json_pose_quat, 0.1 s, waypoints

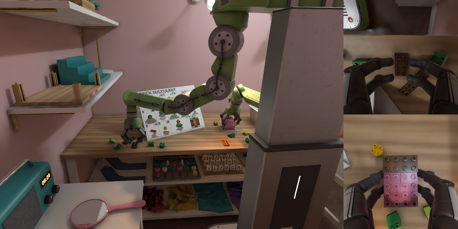R 501 -21 51, 42 -1 -91, -2 -100 0, 59, tips 18 -37 146, 18 37 146, -18 37 146, -18 -37 146. L 335 586 28, 0 0 -100, 5 100 0, 25, tips 18 21 131, 18 -20 131, -18 -21 131, -18 20 131. Base. Camera -703 492 562, 93 -10 -34, -11 -99 0
{"right": {"position": [0.501, -0.021, 0.051], "rotation": [0.003, 0.977, -0.007, 0.215], "gripper": 0.059, "thumb": [0.018, -0.037, 0.146], "index": [0.018, 0.037, 0.146], "middle": [-0.018, 0.037, 0.146], "ring": [-0.018, -0.037, 0.146]}, "left": {"position": [0.335, 0.586, 0.028], "rotation": [0.000, -0.027, -1.000, 0.001], "gripper": 0.025, "thumb": [0.018, 0.021, 0.131], "index": [0.018, -0.020, 0.131], "middle": [-0.018, -0.021, 0.131], "ring": [-0.018, 0.020, 0.131]}, "base": [0.000, 0.000, 0.000]}

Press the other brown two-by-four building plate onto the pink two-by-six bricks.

{"right": {"position": [0.500, -0.021, 0.052], "rotation": [0.003, 0.977, -0.008, 0.213], "gripper": 0.044, "thumb": [0.018, -0.029, 0.145], "index": [0.018, 0.024, 0.144], "middle": [-0.018, 0.023, 0.144], "ring": [-0.018, -0.022, 0.144]}, "left": {"position": [0.334, 0.586, 0.021], "rotation": [-0.001, -0.027, -1.000, 0.000], "index": [0.018, -0.020, 0.130], "middle": [-0.018, -0.020, 0.131], "ring": [-0.018, 0.019, 0.131]}}
